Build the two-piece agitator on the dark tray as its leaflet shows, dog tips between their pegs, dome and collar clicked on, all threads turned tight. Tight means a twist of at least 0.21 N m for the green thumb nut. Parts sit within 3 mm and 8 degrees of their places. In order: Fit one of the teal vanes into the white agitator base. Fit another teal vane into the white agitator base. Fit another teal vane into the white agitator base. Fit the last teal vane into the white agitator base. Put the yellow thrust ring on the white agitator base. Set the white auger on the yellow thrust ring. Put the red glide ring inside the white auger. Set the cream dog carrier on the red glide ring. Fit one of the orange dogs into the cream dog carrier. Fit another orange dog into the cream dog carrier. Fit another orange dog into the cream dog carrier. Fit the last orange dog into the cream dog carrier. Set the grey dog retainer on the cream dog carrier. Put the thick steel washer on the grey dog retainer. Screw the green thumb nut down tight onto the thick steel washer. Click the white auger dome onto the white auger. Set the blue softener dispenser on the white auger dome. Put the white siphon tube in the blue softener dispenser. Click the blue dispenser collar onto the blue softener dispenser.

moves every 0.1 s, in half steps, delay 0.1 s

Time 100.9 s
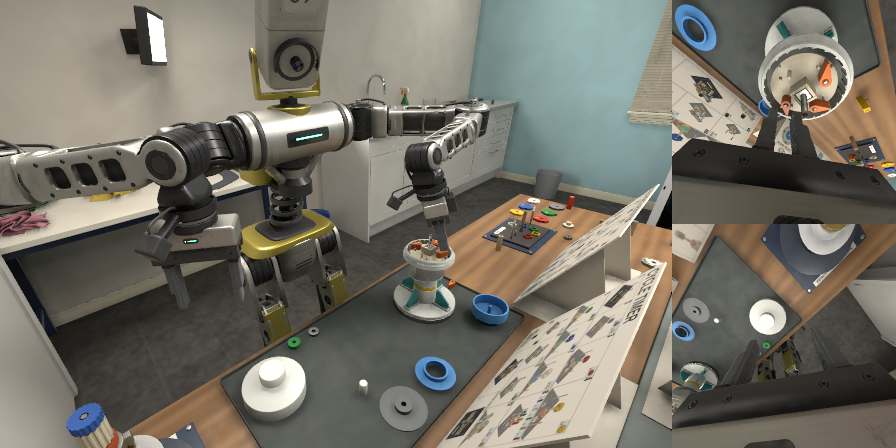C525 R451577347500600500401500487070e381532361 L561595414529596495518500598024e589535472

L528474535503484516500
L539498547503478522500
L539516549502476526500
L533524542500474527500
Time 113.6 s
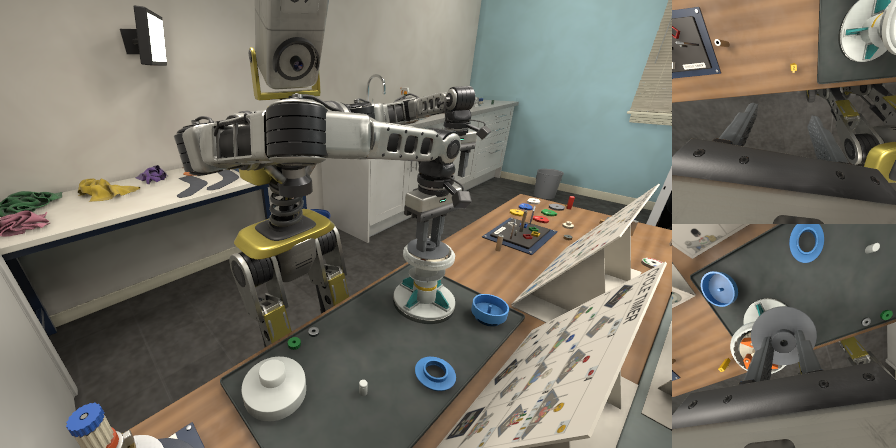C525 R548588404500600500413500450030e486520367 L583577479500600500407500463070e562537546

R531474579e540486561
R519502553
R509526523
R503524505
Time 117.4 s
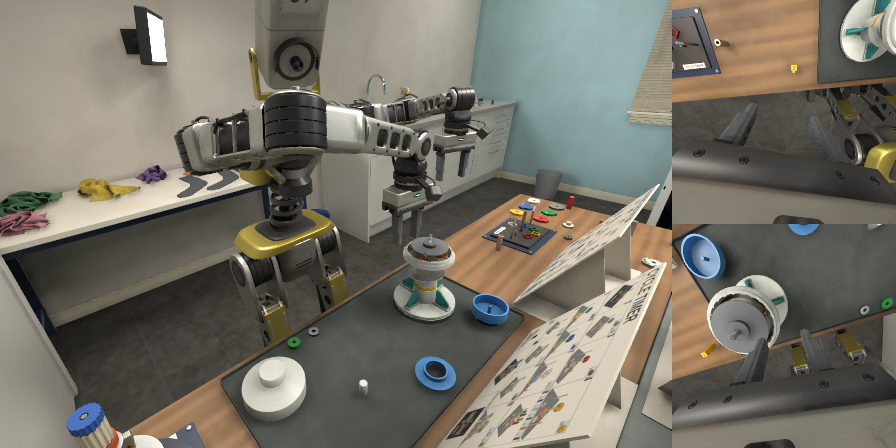C525 R535593413500600499417500444045e484518366 L583577479500600500407500463070e562538546

R412558470500492500500e454512459
R412558470500492500500e450516457
R412558470500490500500e451518461
R412558470500490502500
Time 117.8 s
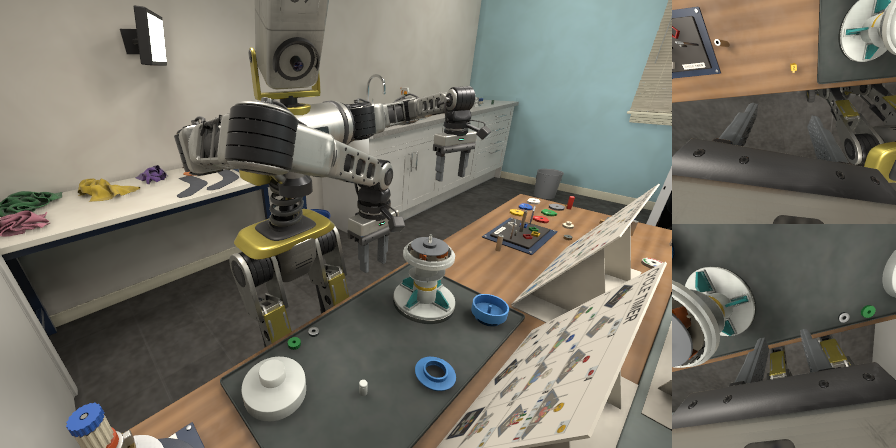C525 R516605406500600499421500438045e474520356 L583577479500600500407500463070e562538546

R410558472500490502500
R410558472500492500500
R414558471500492500500
R423564473500492500500e432562469
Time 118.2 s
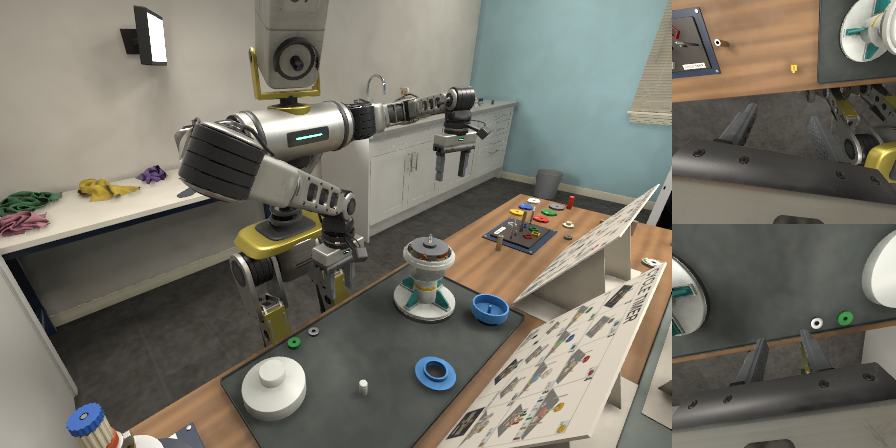C525 R499617400500600500425500433045e462526348 L583577479500600500407500463070e562537546

R436570477500492500500e425586475
R458566486e440586486
R482552494e465566497
R495528497e488534502
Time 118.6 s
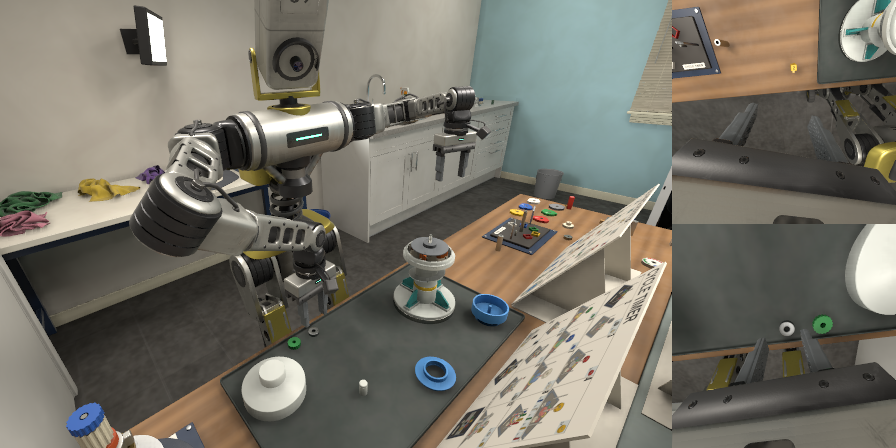C525 R483632395501600500429501429045e448541343 L583577479500600500407500463070e562538546

Re498510502
R502500500
hold
hold
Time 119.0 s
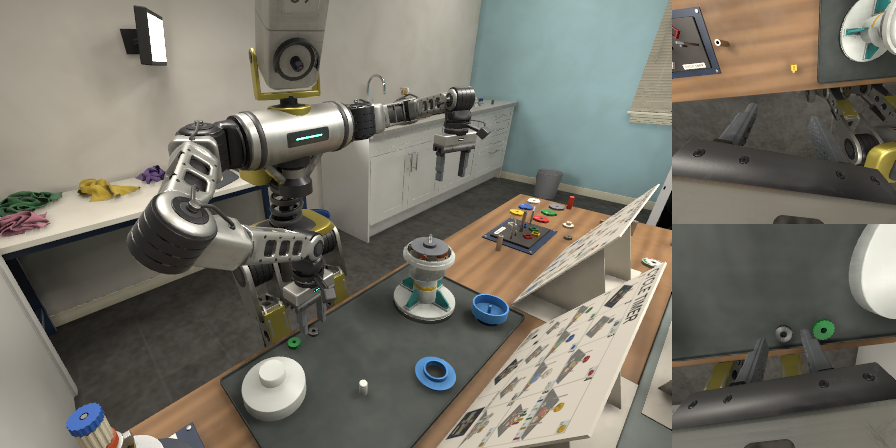C525 R482636395501600500429500429045e446546343 L583577479500600500407500463070e562538546

R500500500
R500506500
R500518500500500502500e497520503
R500524500e493532506
R500524500e491530504
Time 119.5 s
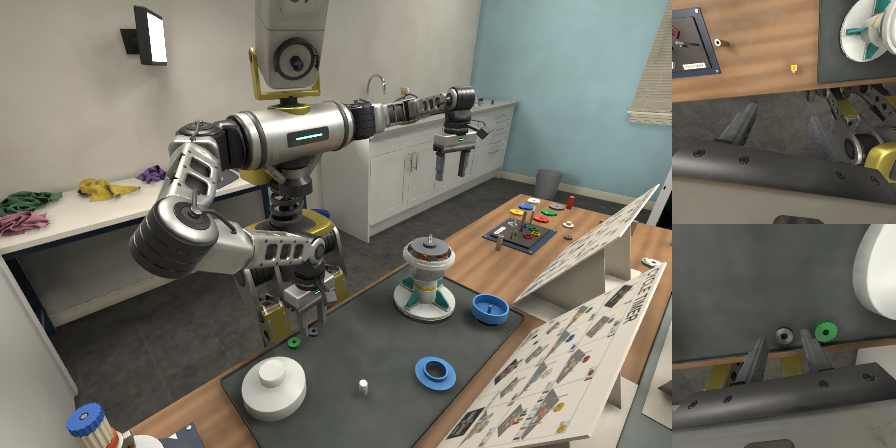C525 R482639395500600500429500429045e446548343 L583577479500600500407500463070e562537546

R500518500e495520503
R500510500e498510502
R500502500e498502500
hold
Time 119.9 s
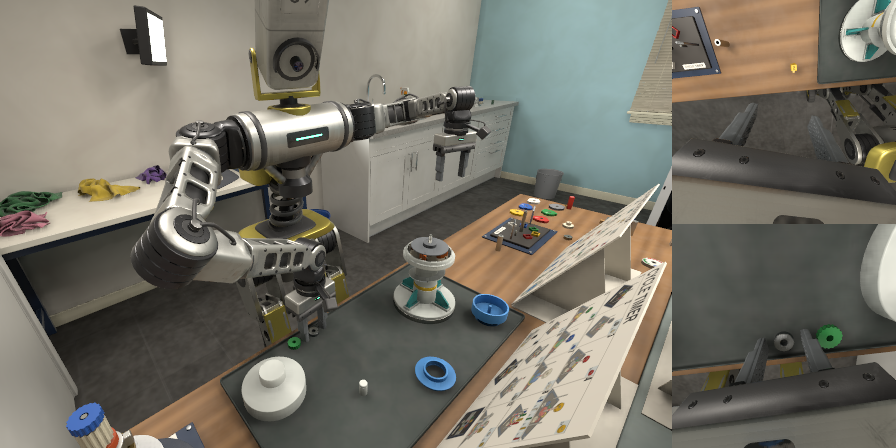C525 R482642395500600500429500429045e444552344 L583577479500600500407500463070e562538546

hold
R500500500500500500460
R500500500500500500460
R500500500500500500460
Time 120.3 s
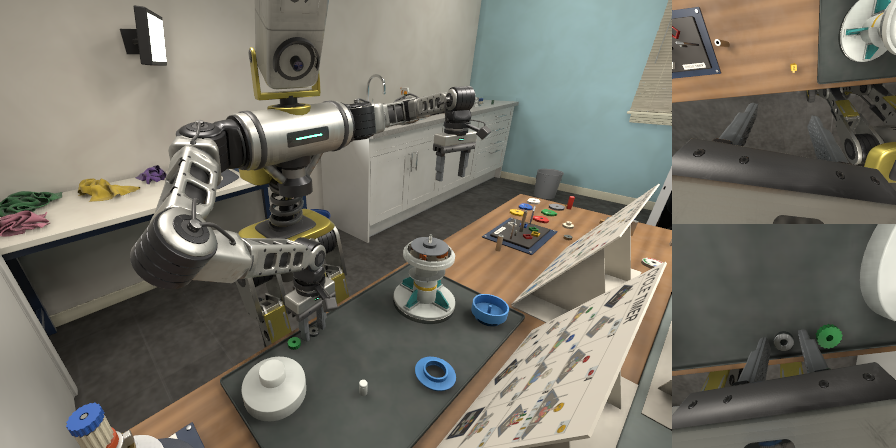C525 R482642395500600500429500429026e444552344 L583577479500600500407500463070e562537546

hold
R500496500
R500478500
R502454500
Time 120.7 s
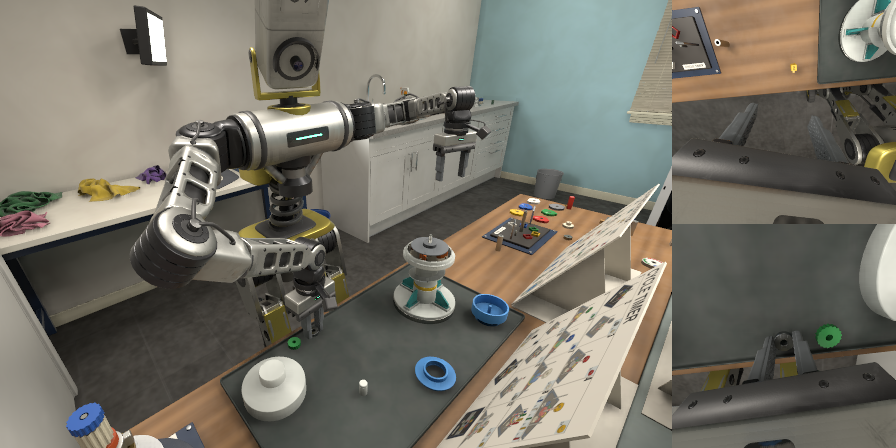C525 R482641395500600500429500429024e444552344 L583577479500600500407500463070e562537546

R509432502
R518418506
R539416512
R561422520
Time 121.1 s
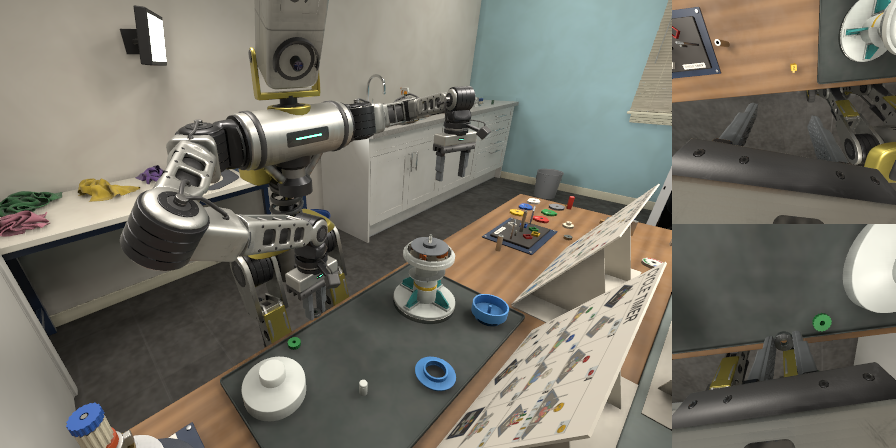C525 R485625396500600500429500429024e444544343 L583577479500600500407500463070e562537546

R580432528
R588442530
R593448531
R593448531
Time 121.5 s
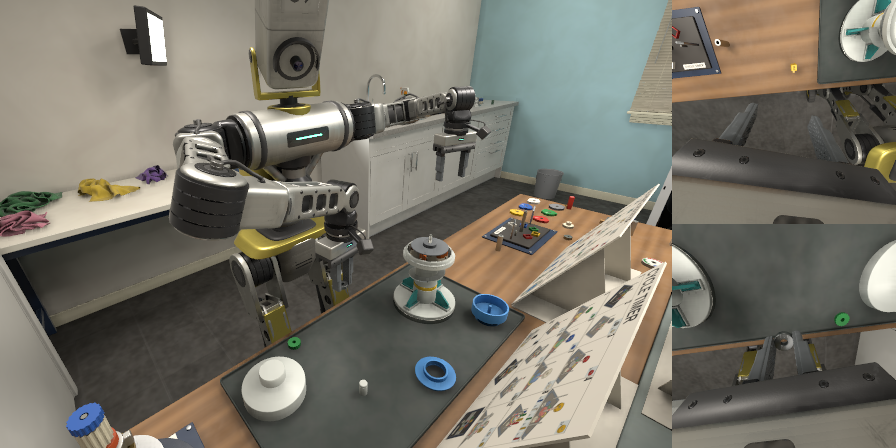C525 R503611402499600500429499429024e458536346 L583577479500600500407500463070e562537546

R593448531
R593448531
R592448529
R592448529
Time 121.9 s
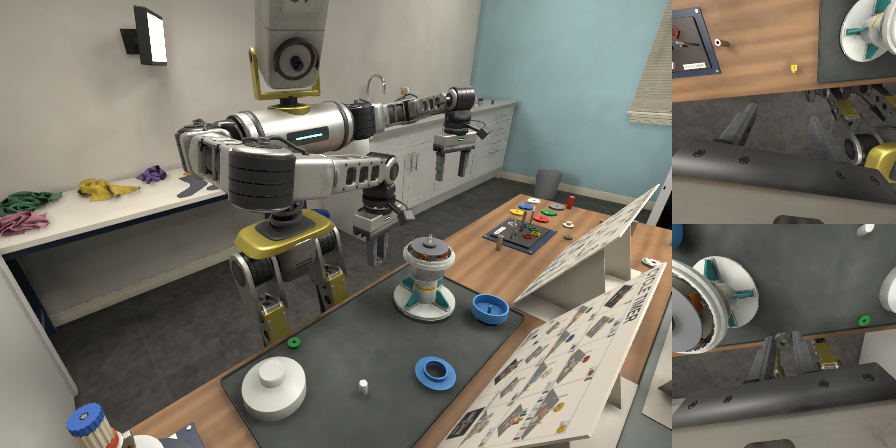C525 R520601408499600500429499429024e474532354 L583577479500600500407500463070e562537546

R593448531
R593448531
R590452530
R583462527
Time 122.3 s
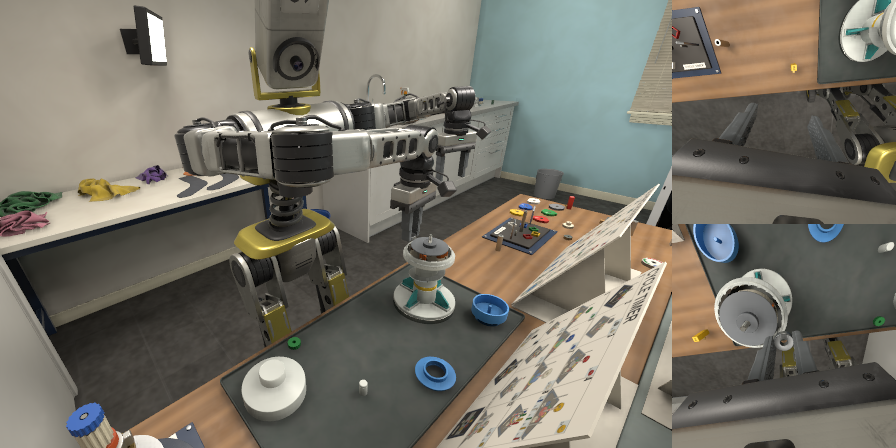C525 R543588415499600500429499429024e487528367 L583577479500600500407500463070e562537546

R557492519
R528524508
R511526502
hold
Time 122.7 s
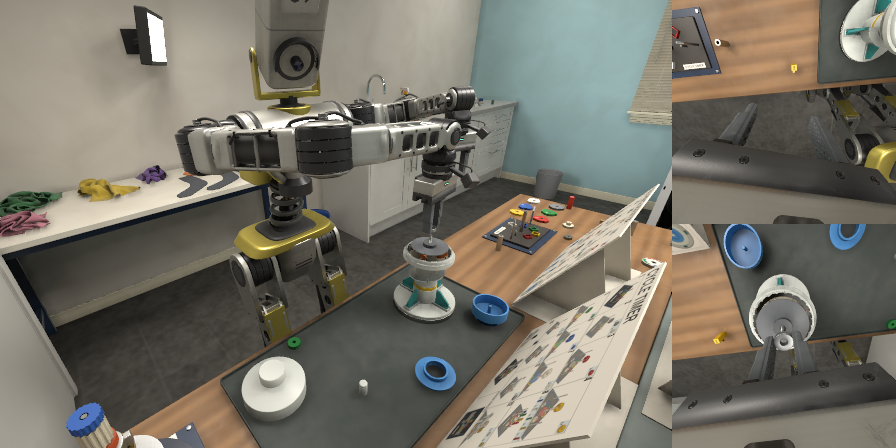C525 R553588419499600500429500429024e495528377 L583577479500600500407500463070e562537546

hold
hold
R500506500
R500510502498500500500
R500512502
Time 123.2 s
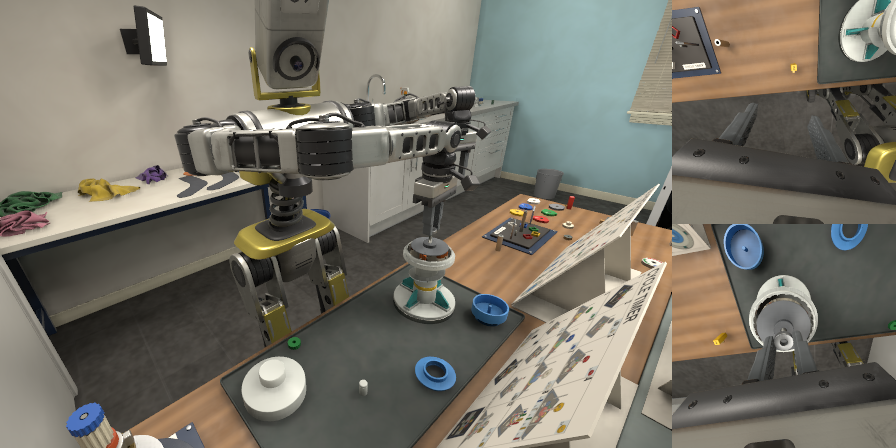C525 R554589419500600500429500429024e495529377 L583577479500600500407500463070e562537546

R500512502
R500516500
R498518500
R500518500
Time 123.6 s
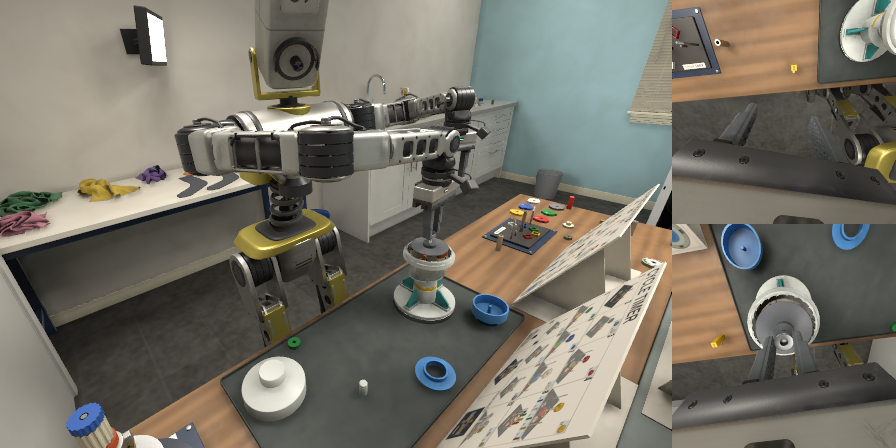C525 R554592419500600499429499429024e495530378 L583577479500600500407500463070e562537546

R500518500
R500512500
hold
hold
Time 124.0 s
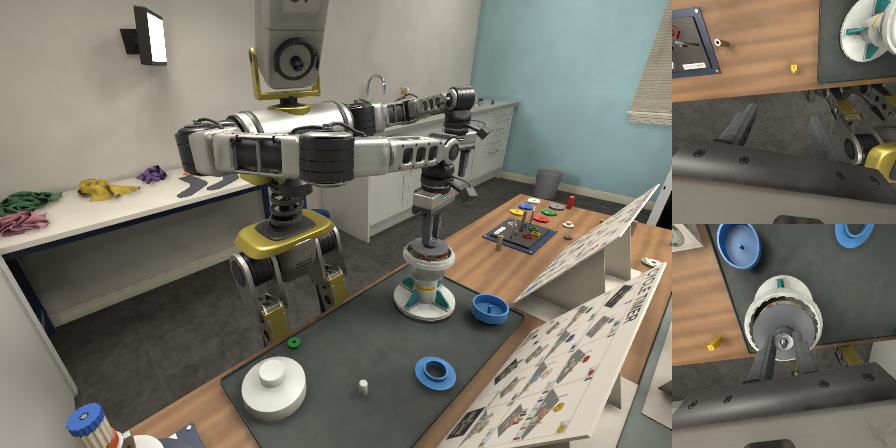C525 R554596419500600499429499429024e496532378 L583577479500600500407500463070e562537546

R500500500500500500511
hold
hold
hold
